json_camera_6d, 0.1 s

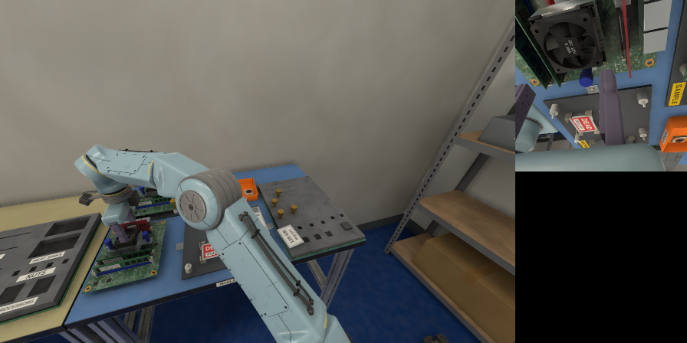R -388 147 570, 0 85 53, -28 -51 82, 66. Camera 527, 0 -85 -53
{"arm": {"position": [-0.388, 0.147, 0.570], "rotation": [-0.961, 0.148, -0.233, -0.276, -0.508, 0.816], "gripper": 0.066}}

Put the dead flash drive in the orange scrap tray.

{"arm": {"position": [-0.335, 0.148, 0.572], "rotation": [-0.961, 0.147, -0.233, -0.276, -0.508, 0.816], "gripper": 0.066}}
